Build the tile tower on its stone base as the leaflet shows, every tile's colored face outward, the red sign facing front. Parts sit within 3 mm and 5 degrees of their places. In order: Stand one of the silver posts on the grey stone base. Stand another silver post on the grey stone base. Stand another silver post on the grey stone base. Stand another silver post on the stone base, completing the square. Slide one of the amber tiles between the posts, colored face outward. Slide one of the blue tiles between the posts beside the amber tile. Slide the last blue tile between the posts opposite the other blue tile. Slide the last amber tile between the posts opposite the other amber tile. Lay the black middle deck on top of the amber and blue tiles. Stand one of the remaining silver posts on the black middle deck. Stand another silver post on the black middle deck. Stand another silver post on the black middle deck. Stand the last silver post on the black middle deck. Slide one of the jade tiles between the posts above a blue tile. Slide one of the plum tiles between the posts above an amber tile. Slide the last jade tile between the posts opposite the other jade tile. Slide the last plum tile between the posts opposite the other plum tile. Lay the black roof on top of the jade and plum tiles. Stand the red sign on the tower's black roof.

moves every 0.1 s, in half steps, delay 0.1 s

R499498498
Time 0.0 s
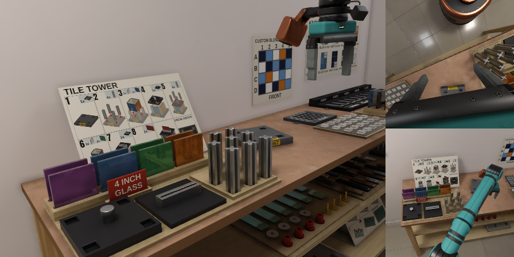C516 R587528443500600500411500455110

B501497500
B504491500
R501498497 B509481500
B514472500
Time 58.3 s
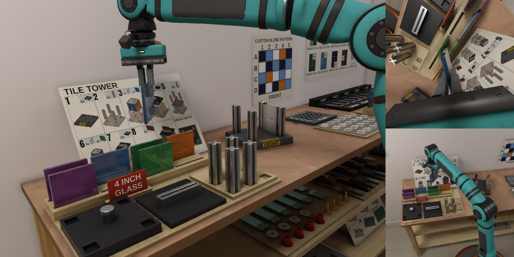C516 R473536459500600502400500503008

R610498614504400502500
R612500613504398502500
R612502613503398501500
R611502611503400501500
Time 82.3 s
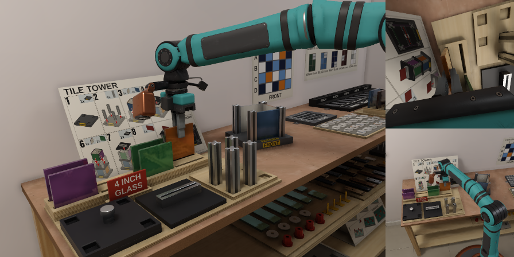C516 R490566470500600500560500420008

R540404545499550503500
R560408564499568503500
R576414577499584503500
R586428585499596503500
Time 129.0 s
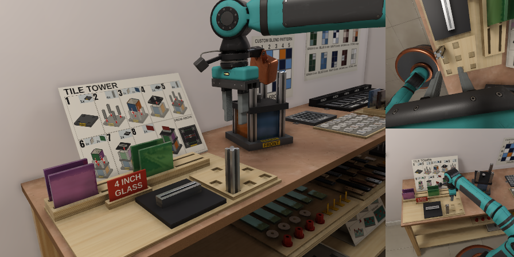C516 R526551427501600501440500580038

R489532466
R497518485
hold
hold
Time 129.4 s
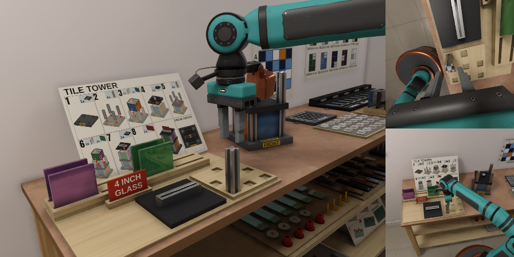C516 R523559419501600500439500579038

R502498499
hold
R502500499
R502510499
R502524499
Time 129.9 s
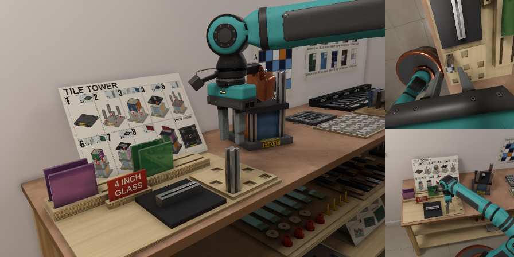C516 R523559419500600500439500579038

R502546499
R502560499
R502558499501500502500
R502544499
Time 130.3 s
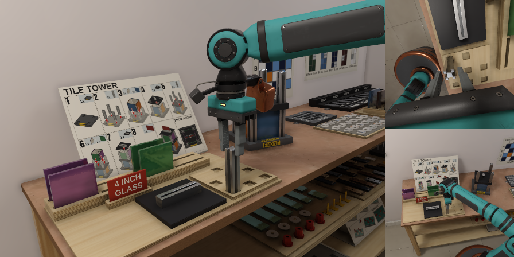C516 R523569419500600500439500579038

R502524499
hold
hold
hold
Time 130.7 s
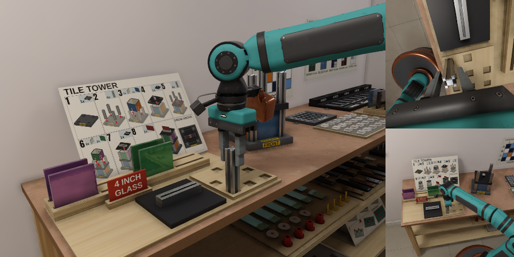C516 R523572419500600500439500579038

R503498498500500500462
hold
hold
hold
R503496501
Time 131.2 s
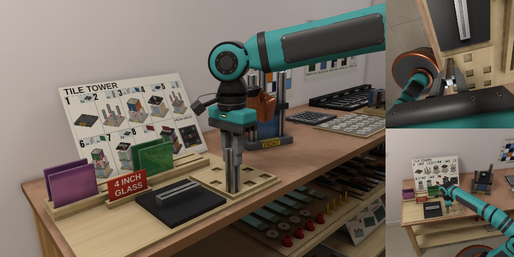C516 R523572419500600500439500579024

R503488501
R503476501
R501458502
R503444508
R506434530
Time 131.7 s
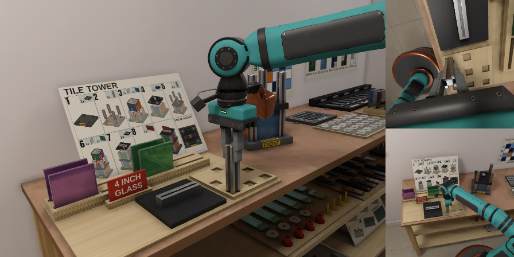C516 R523568419500600500439500579024

R508428555500502500500
R512430586500506500500
R513432609500508500500
R516436627500510500500
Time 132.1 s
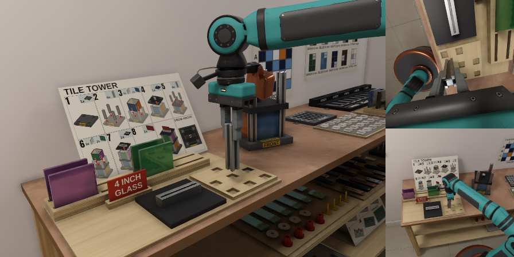C516 R524556430500600500440500580024

R518442635500512500500
R522446640502514499500
R521450642502514499500
R521452642502514499500
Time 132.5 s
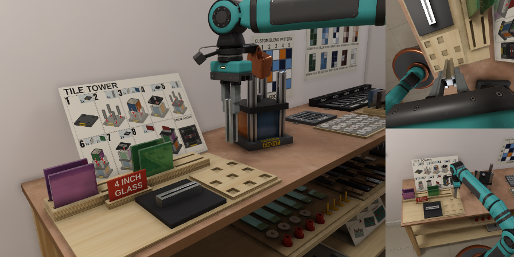C516 R526547450499600499445501584024

R521456642502514499500
R526460642503516501500
R527464644503516501500
R528468645502516499500
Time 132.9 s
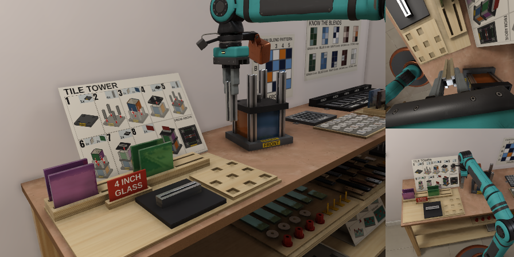C516 R530539475500600499452501588024

R529472647502514499500
R529476647502512499500
R531480646502512499500
R530484641502510499500
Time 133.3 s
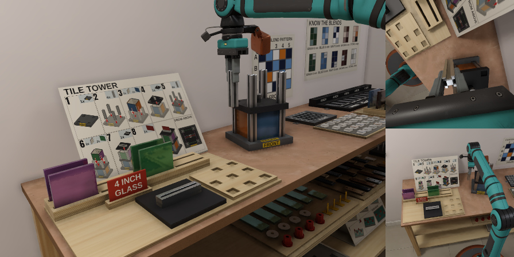C516 R535534504500600500461500592024

R528490635502508499500
R525496616
R519502593
R512506562
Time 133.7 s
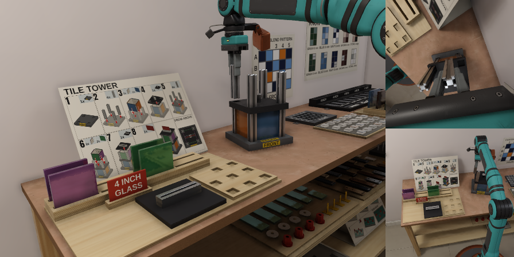C516 R540533527500600500465500594024

R509510535
R506506516
hold
R501500502
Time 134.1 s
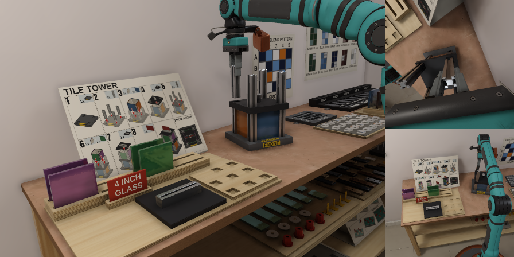C516 R541534533500600500465500594024

hold
hold
hold
R501504497500502500500
R502512499
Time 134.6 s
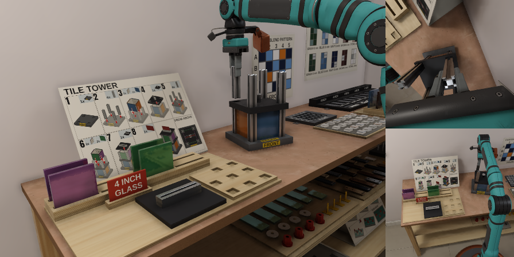C516 R541534534500600500465500594024

R502520499
R502524499
R501522497
R501518497
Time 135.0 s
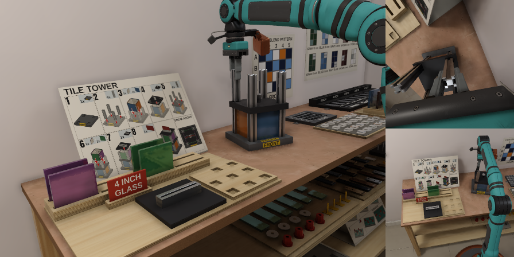C516 R541539534500600500466500594024

R502508499501500502500
hold
hold
hold
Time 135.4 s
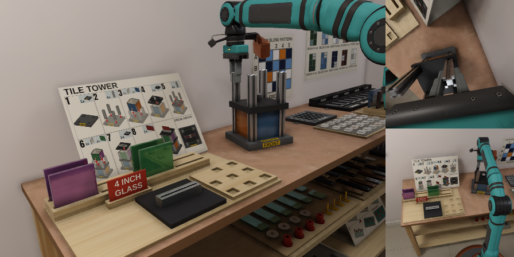C516 R541540534500600500466500594024

R500502500500500500514
hold
hold
hold
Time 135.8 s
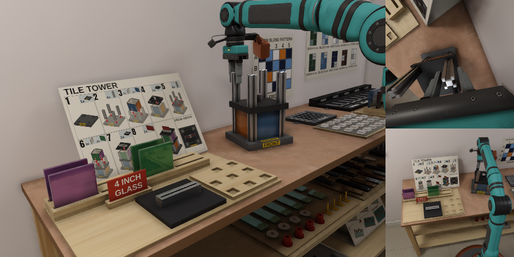C516 R541541534500600500466500594038

R502490496
R502480496
R502462499
R502440499
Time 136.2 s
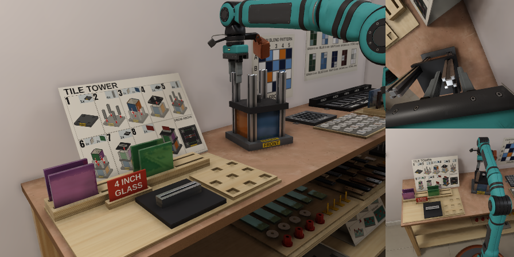C516 R541539534500600500466500594038

R498428497
R492432488
R478448471500498500500
R460468452500496500500
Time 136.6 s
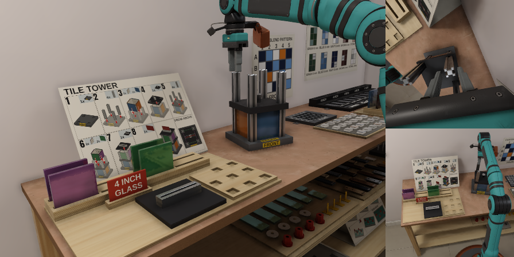C516 R540528533500600500466500594038

R440488429500494500500
R423508410500492500500
R411526393500490500500
R406538382500488500500
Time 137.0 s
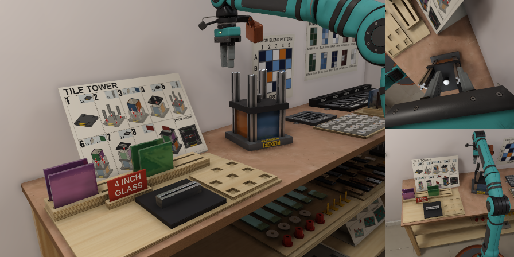C516 R531526523500600500463500593038

R409546378498486501500
R410552377498484501500
R415554377498484501500
R418556374498484501500
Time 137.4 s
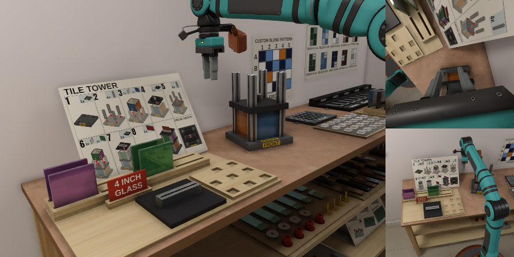C516 R513535500501600500455500589038

R420558373499484503500
R421556372499484503500
R421554372498484501500
R420554373498486501500
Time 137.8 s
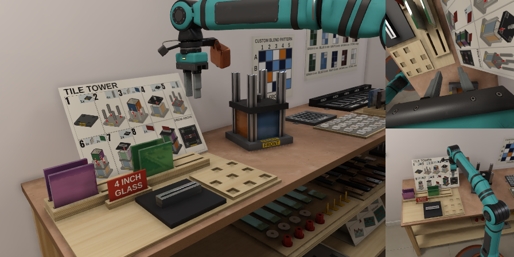C516 R498545478500600501446500584038

R416554376498488501500
R419552379498490501500
R425548389498492501500
R436546405498494501500
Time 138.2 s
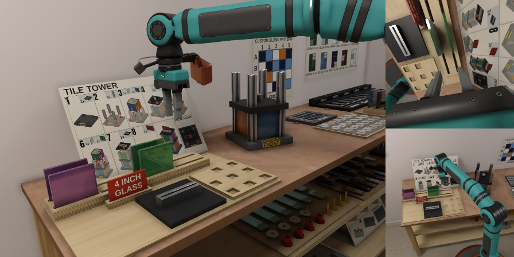C516 R485554459500600500441500581038

R453538430
R471532457
R487520477
R496510491
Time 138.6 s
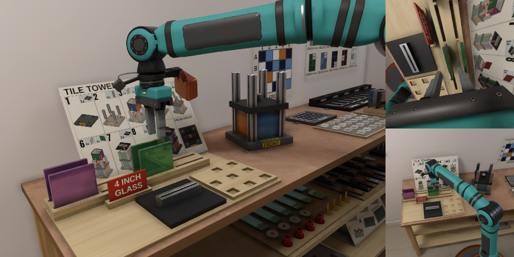C516 R475562445500600500439500579038

hold
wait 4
R503496501
hold
hold
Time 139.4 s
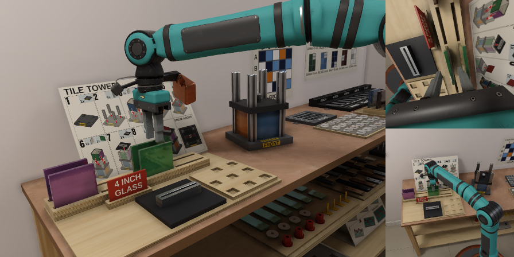C516 R475563444500600500439500579038

R503508501
R503522501
R503544501
R504558499503500501500
R504556499
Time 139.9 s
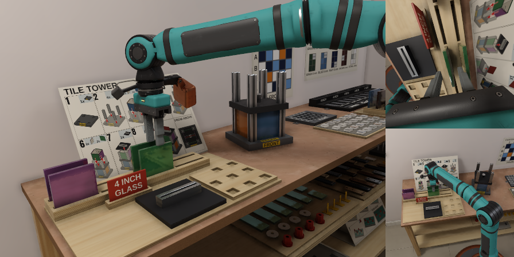C516 R475568444500600500439500579038

R503542498
R502522499500500500500
hold
hold
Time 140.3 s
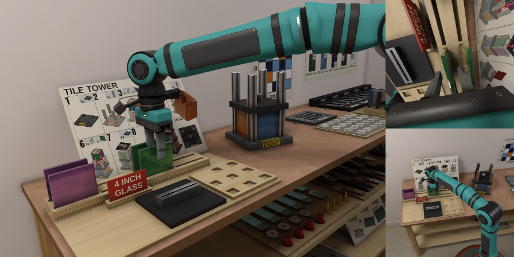C516 R475576444500600500439500579038

hold
R503496498500500500462
hold
hold
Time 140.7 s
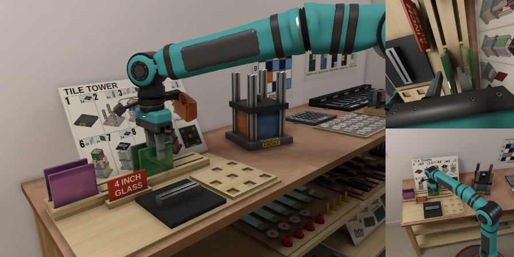C516 R475576444500600500439500579013

R503498501
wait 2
R503496501
R502488499
R502474499
R503446498
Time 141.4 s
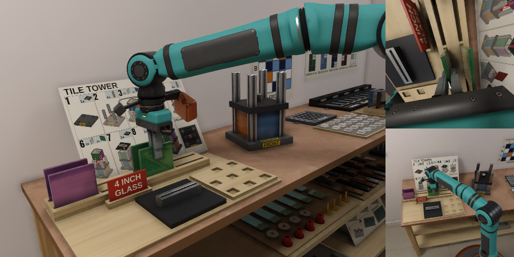C516 R475576444500600500439500579008

R506424501
R518404509
R534398523
R560394539500504500500
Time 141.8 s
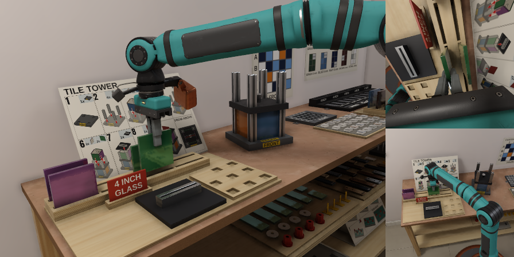C516 R476565445500600500439500579008

R583394555500506500500
R600400566502508499500
R608406572502510499500
R613412576503512498500
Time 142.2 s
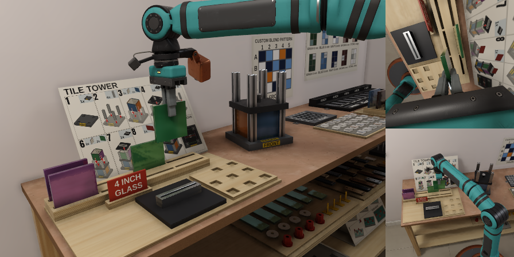C516 R488547453500600500441500581008

R613414578502514496500
R614414580502514496500
R612416581502514496500
R614416580502514496500
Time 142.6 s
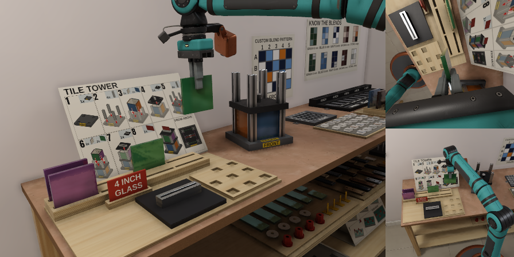C516 R509530469502600501448500585008

R615420582502514496500
R616426586502516496500
R618434589502514496500
R620444593502514496500
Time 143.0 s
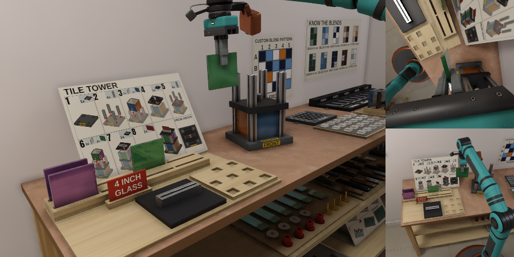C516 R529517483504600502456500590008

R621454594502512496500
R621466597502512496500
R616476593502510496500
R602486581502508496500
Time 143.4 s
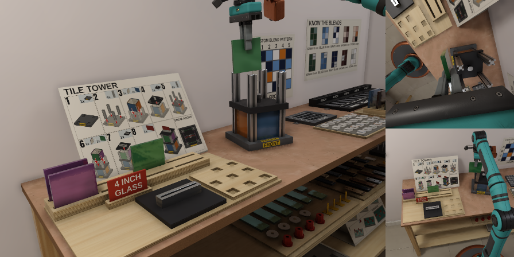C516 R547510498505600502462500592008

R583496567
R556506544
R534510525
R515510512
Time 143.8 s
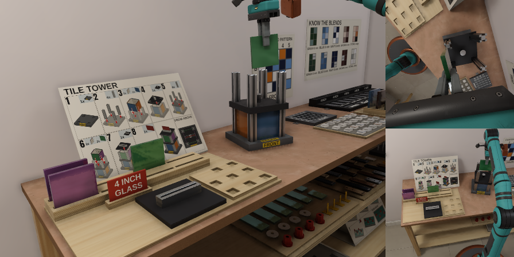C516 R563509511506600502465500594008

R507504503
hold
R502498499
hold
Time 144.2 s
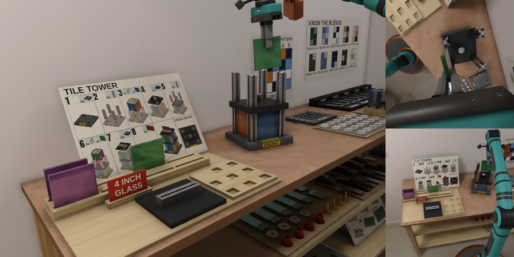C516 R565511512507600502465500594008

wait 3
R501498497
hold
hold
R501496497
hold
hold
R499504496
R497510495500502500500
R494518494
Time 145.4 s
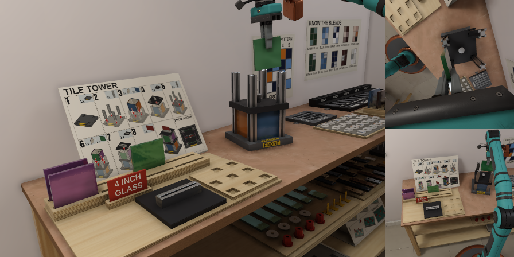C516 R564511512507600502465500594008

R494520494
R495522496
R497520495
R501522497501500504500
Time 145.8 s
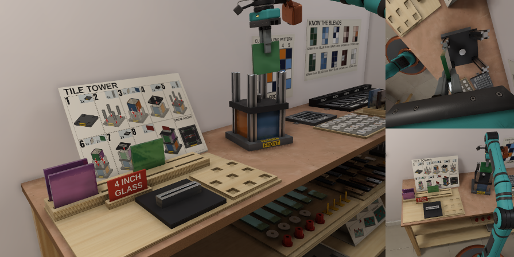C516 R563515511507600502466500594008

R504524499498500508500
R510526501498500511500
R511528502497500509500
R508536502497500507500
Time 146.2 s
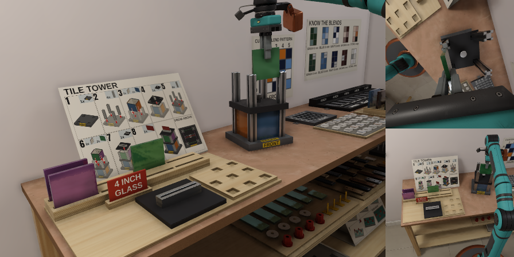C516 R564520511503600501466500594008

R504546499
R502562499
R501572497
R501570497
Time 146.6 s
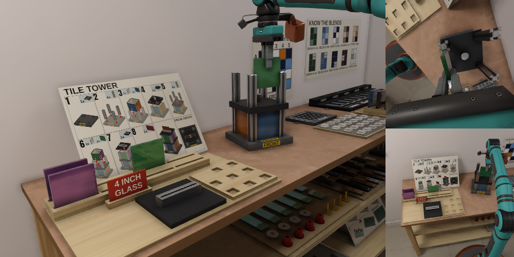C516 R564528512500600500466500594008

R501560497
R502542499
R502528499
R502512499
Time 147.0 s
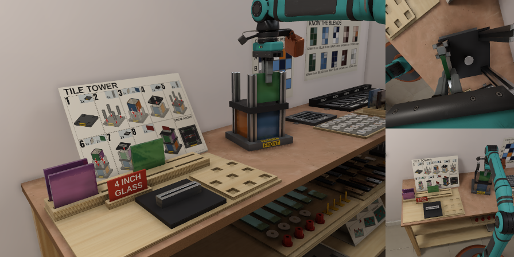C516 R564540512500600500466500594008

hold
hold
R500502500500500500518
hold
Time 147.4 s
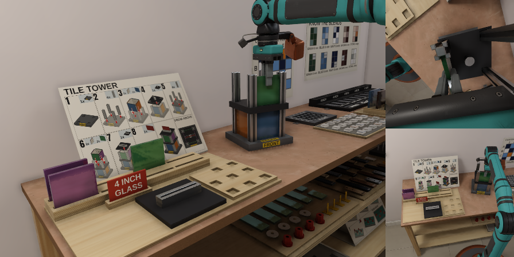C516 R564541512500600500466500594009

hold
R501498497
R502492496
R501482497
R501462497
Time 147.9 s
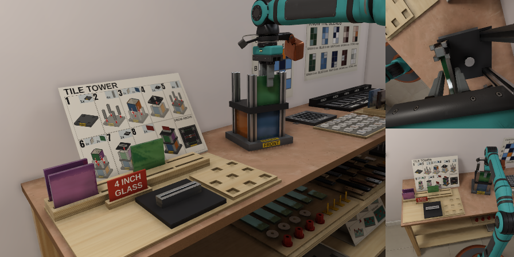C516 R564541512500600500466500594026

R501440497
R497428495
R489426488
R472438476500498500500
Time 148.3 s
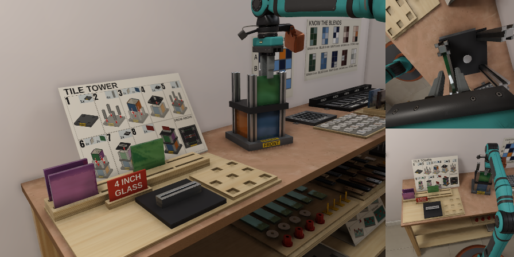C516 R564532512500600500466500594026

R448452458
R424470440500496500500
R401486422500496500500
R388502412500494500500
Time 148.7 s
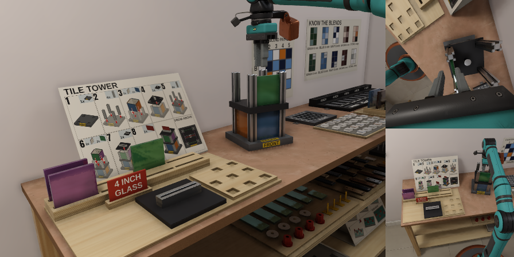C516 R554524504501600501465500594026

R380514405498494501500
R378524404498492501500
R378530404498492501500
R379534403498490501500
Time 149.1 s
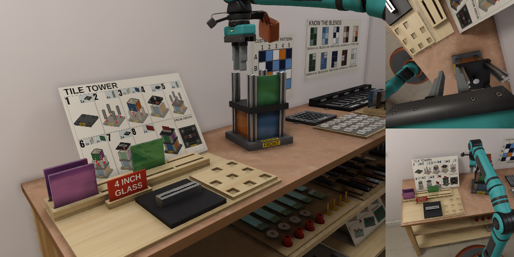C516 R536526490501600501462500592026

R380536405499490503500
R382538403499490503500
R382540403499490503500
R382542403498488501500
